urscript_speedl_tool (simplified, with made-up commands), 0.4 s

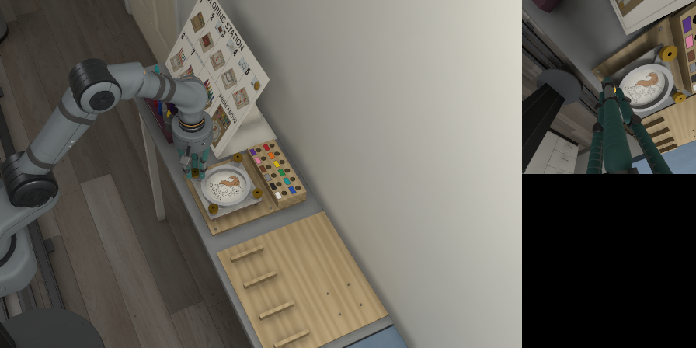R -122 1374 1009, 0 100 0, 83 0 57, 25. Base. Camera 2295, 3 81 59, 100 -4 0

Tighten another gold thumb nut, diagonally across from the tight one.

speedl(in_tool([0.001, 0.000, 0.000, 0.00, 0.00, 0.78]), a=5)
rq_move(255)
set_base([0.000, 0.000, 0.000])
